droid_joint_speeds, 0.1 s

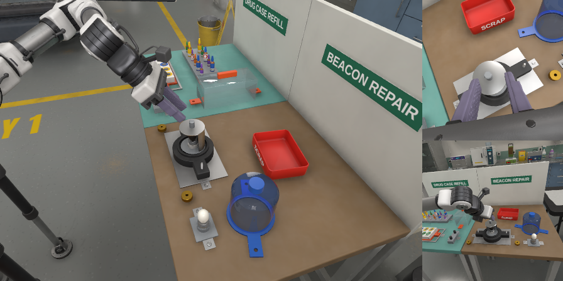R joints -39 102 73 130 106 79 -68, 670 -232 939, 56 -30 -78, -47 -88 0, 36. Torso joints 507. Camera 481 -725 1322, 36 64 -68, 88 -48 1

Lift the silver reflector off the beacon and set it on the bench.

[-0.01, 0.01, 0.00, 0.04, 0.04, 0.02, -0.08, 0.67, 0.000]
